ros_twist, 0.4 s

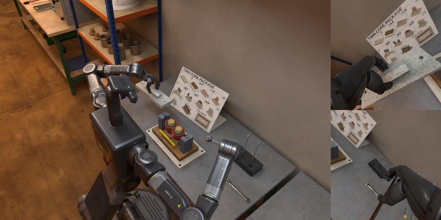R 374 -389 1164, 0 0 -100, 95 31 0, 50, tips 15 14 124, 23 79 126, 6 80 126, -10 40 66, -22 39 59. L 388 325 1098, 0 0 -100, -99 -11 0, 34, tips 15 -23 124, 23 -71 125, 6 -71 125, -10 -43 55, -22 -42 51. Base. Camera -286 -828 2185, 40 60 -69, 83 -56 0

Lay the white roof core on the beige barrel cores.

right_twist: {linear: {x: 0.002, y: -0.002, z: -0.001}, angular: {x: 0.00, y: 0.00, z: 0.00}}
right_gripper: {position: 0.050}
right_thumb: {thumb_x: 0.000, thumb_y: 0.000, thumb_z: 0.000}
right_index: {index_x: 0.000, index_y: 0.000, index_z: 0.000}
right_middle: {middle_x: 0.000, middle_y: 0.000, middle_z: 0.000}
right_ring: {ring_x: 0.000, ring_y: 0.000, ring_z: 0.000}
right_little: {little_x: 0.000, little_y: 0.000, little_z: 0.000}
left_twist: {linear: {x: 0.028, y: -0.226, z: 0.060}, angular: {x: 0.00, y: 0.00, z: 0.03}}
left_gripper: {position: 0.019}
left_thumb: {thumb_x: 0.000, thumb_y: 0.000, thumb_z: 0.000}
left_index: {index_x: 0.000, index_y: 0.000, index_z: 0.000}
left_middle: {middle_x: 0.000, middle_y: 0.000, middle_z: 0.000}
left_ring: {ring_x: 0.000, ring_y: 0.000, ring_z: 0.000}
left_little: {little_x: 0.000, little_y: 0.000, little_z: 0.000}
cmd_vel: {linear: {x: 0.000, y: 0.000}, angular: {z: 0.000}}
